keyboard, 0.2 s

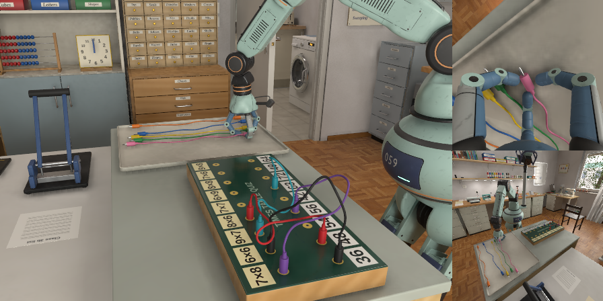R 67 430 1225, 9 100 4, -70 9 -70, 28, tips 0 -22 132, 19 11 132, -19 11 132. Base. Camera 436, 0 37 93, 100 0 0

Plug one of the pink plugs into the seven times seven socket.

> middle 1 0 0
